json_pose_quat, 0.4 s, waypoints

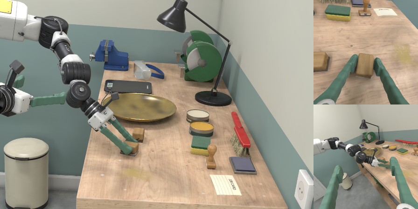R 519 -265 300, 41 91 -13, 89 -42 -16, 124. L 776 -11 27, 75 -25 -61, -32 -95 0, 42. Camera 757 -1615 771, 6 94 -34, 100 -3 8
{"right": {"position": [0.519, -0.265, 0.300], "rotation": [0.402, -0.661, -0.357, -0.524], "gripper": 0.124}, "left": {"position": [0.776, -0.011, 0.027], "rotation": [0.071, 0.886, -0.144, 0.435], "gripper": 0.042}}

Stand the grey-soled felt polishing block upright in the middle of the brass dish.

{"left": {"rotation": [0.070, 0.887, -0.148, 0.433], "gripper": 0.030}}
